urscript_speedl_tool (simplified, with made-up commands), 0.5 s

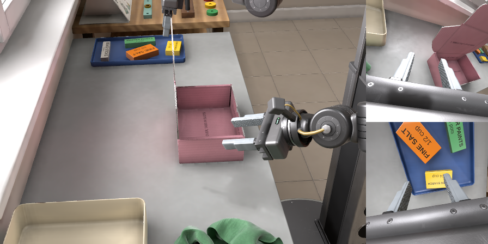R -75 672 1501, -16 99 -1, -5 0 100, 64. L 89 583 782, -81 38 44, 37 -25 89, 50. Base. Camera 775, -1 58 82, 100 3 0

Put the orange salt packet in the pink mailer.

right: speedl(in_tool([0.000, 0.000, 0.000, 0.00, 0.00, 0.00]), a=5)
right: rq_move(106)
left: speedl(in_tool([0.000, 0.000, 0.000, 0.00, 0.00, 0.00]), a=5)
left: rq_move(139)
set_base([0.179, 0.000, -0.008])
